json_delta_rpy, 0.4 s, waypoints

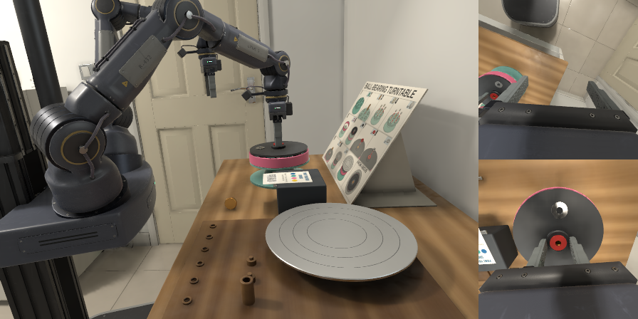R 563 16 121, 0 0 -100, 27 96 0, 42. L 402 264 266, 0 0 -100, 0 100 0, 110. Base. Camera 282 -843 329, 17 95 -28, 98 -20 -8

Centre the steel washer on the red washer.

{"right": {"position": {"x": -36.3, "y": 15.1, "z": 12.7}}, "left": {"position": {"x": 0.0, "y": 0.1, "z": 0.0}}, "base": {"forward": -0.1, "left": -0.1, "turn_left": 0.0}}
